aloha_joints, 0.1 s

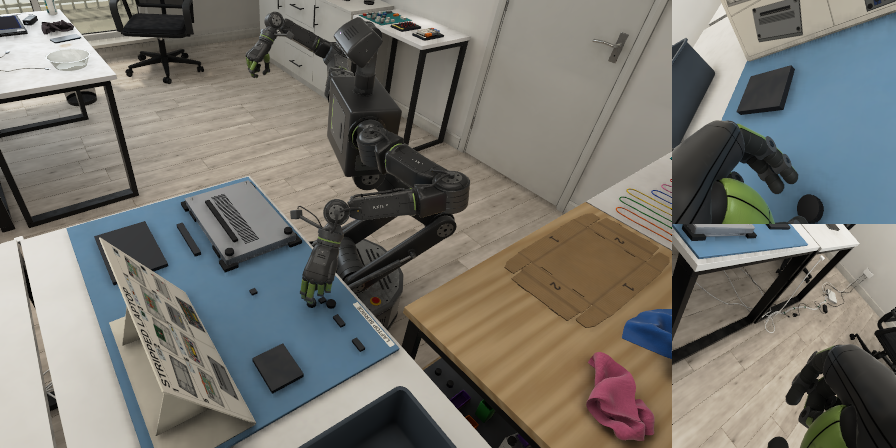R joints 99 105 -70 103 118 -88 -36, 303 -477 207, 0 0 -100, 77 64 0, 17, tips 17 24 107, 17 70 108, 7 43 74, -10 40 66, -21 39 59. L joints 73 113 -81 122 55 -68 77, 295 573 58, 1 0 -100, -54 -84 -1, 27, tips 15 -26 124, 23 -68 126, 6 -68 125, -10 -40 66, -21 -39 60. Torso joints 259. Base. Camera 491 1351 954, -23 -74 -64, -97 24 7
[1.266, 1.980, -1.422, 2.131, 0.961, -1.180, 1.348, 0.28, 0.015, -0.026, 0.124, 0.023, -0.068, 0.126, 0.006, -0.068, 0.125, -0.010, -0.040, 0.066, -0.021, -0.039, 0.060, 1.723, 1.833, -1.230, 1.797, 2.059, -1.542, -0.626, 0.18, 0.017, 0.024, 0.107, 0.017, 0.070, 0.108, 0.007, 0.043, 0.074, -0.010, 0.040, 0.066, -0.021, 0.039, 0.059, 0.259, 0.000, 0.000, 0.000]

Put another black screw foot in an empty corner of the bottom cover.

[1.249, 1.970, -1.456, 2.127, 0.925, -1.155, 1.379, 0.29, 0.015, -0.026, 0.124, 0.023, -0.068, 0.126, 0.006, -0.068, 0.125, -0.010, -0.041, 0.066, -0.021, -0.039, 0.060, 1.723, 1.834, -1.230, 1.798, 2.059, -1.542, -0.626, 0.18, 0.017, 0.024, 0.107, 0.018, 0.069, 0.108, 0.007, 0.043, 0.074, -0.010, 0.040, 0.065, -0.021, 0.039, 0.059, 0.259, 0.000, 0.000, 0.000]
